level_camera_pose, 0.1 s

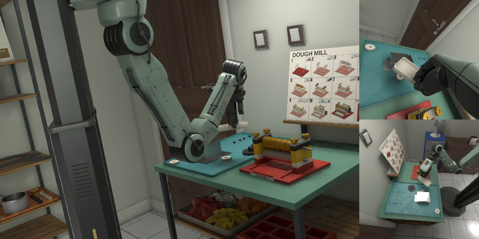R 164 362 1546, 0 100 1, 5 -1 100, 0, tips 20 49 148, 31 65 150, 8 65 149, -13 52 67. Base. Camera 1300, -3 20 98, 99 16 0
R541590637500600501505499600000t500500500i500500500m500500500r500500500 B500500500

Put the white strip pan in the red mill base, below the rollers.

R545588624500600499529501596000t503522490i497487495m499491495
